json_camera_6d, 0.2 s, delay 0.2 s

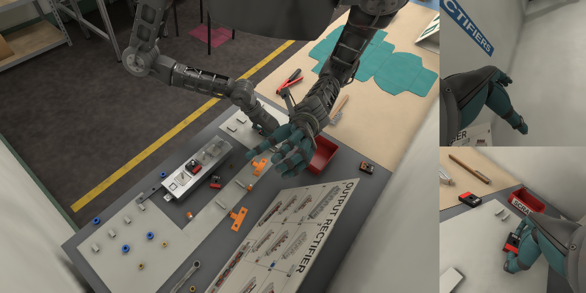R 179 -52 1034, 3 50 87, 87 41 -27, 24, tips 16 20 107, 17 74 107, 6 44 68, -10 40 60. L 81 21 493, -82 52 -21, -29 -7 96, 96, tips 15 12 123, 21 -106 124, 4 -106 125, -13 -107 122. Base. Camera 805, 3 -58 -81
{"right": {"position": [0.179, -0.052, 1.034], "rotation": [0.494, -0.760, 0.421, 0.869, 0.415, -0.271], "gripper": 0.024, "thumb": [0.016, 0.020, 0.107], "index": [0.017, 0.074, 0.107], "middle": [0.006, 0.044, 0.068], "ring": [-0.010, 0.040, 0.060]}, "left": {"position": [0.081, 0.021, 0.493], "rotation": [-0.486, -0.849, -0.205, -0.288, -0.065, 0.955], "gripper": 0.096, "thumb": [0.015, 0.012, 0.123], "index": [0.021, -0.106, 0.124], "middle": [0.004, -0.106, 0.125], "ring": [-0.013, -0.107, 0.122]}, "base": [0.000, 0.000, 0.000]}

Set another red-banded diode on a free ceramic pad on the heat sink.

{"right": {"position": [0.175, -0.061, 1.016], "rotation": [0.502, -0.757, 0.419, 0.864, 0.421, -0.275], "gripper": 0.009, "thumb": [0.017, 0.030, 0.104], "index": [0.018, 0.064, 0.104], "middle": [0.006, 0.044, 0.063], "ring": [-0.010, 0.041, 0.057]}, "left": {"position": [0.081, 0.021, 0.493], "rotation": [-0.486, -0.849, -0.205, -0.288, -0.065, 0.955], "gripper": 0.096, "thumb": [0.015, 0.012, 0.123], "index": [0.021, -0.106, 0.124], "middle": [0.004, -0.106, 0.125], "ring": [-0.013, -0.107, 0.122]}, "base": [0.000, 0.000, 0.000]}
